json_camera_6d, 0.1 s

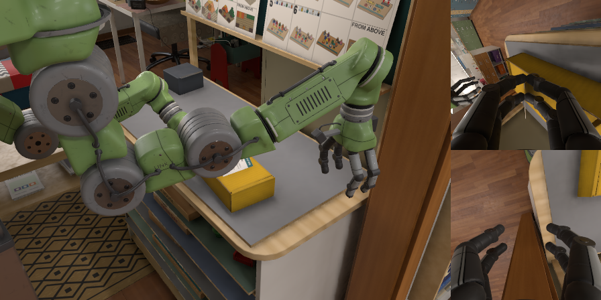R 252 57 854, 3 83 56, -38 -51 77, 69, tips 18 -43 147, 18 42 147, -18 43 147, -18 -43 147. L -39 27 1060, 65 76 -8, -22 28 94, 0, tips 18 7 146, 18 -6 146, -18 -9 146, -18 5 146. Base. Camera 718, -2 -83 -56
{"right": {"position": [0.252, 0.057, 0.854], "rotation": [-0.923, 0.235, -0.304, -0.383, -0.512, 0.769], "gripper": 0.069, "thumb": [0.018, -0.043, 0.147], "index": [0.018, 0.042, 0.147], "middle": [-0.018, 0.043, 0.147], "ring": [-0.018, -0.043, 0.147]}, "left": {"position": [-0.039, 0.027, 1.060], "rotation": [-0.732, 0.587, -0.346, -0.218, 0.280, 0.935], "gripper": 0.000, "thumb": [0.018, 0.007, 0.146], "index": [0.018, -0.006, 0.146], "middle": [-0.018, -0.009, 0.146], "ring": [-0.018, 0.005, 0.146]}, "base": [0.000, 0.000, 0.000]}

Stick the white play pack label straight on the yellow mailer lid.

{"right": {"position": [0.252, 0.057, 0.854], "rotation": [-0.923, 0.234, -0.305, -0.383, -0.512, 0.769], "gripper": 0.069, "thumb": [0.018, -0.043, 0.147], "index": [0.018, 0.042, 0.147], "middle": [-0.018, 0.043, 0.147], "ring": [-0.018, -0.043, 0.146]}, "left": {"position": [-0.040, 0.028, 1.065], "rotation": [-0.810, 0.480, -0.336, -0.259, 0.220, 0.940], "gripper": 0.000, "thumb": [0.018, 0.004, 0.144], "index": [0.018, -0.002, 0.145], "middle": [-0.018, -0.005, 0.144], "ring": [-0.018, 0.001, 0.145]}, "base": [0.000, 0.000, 0.000]}
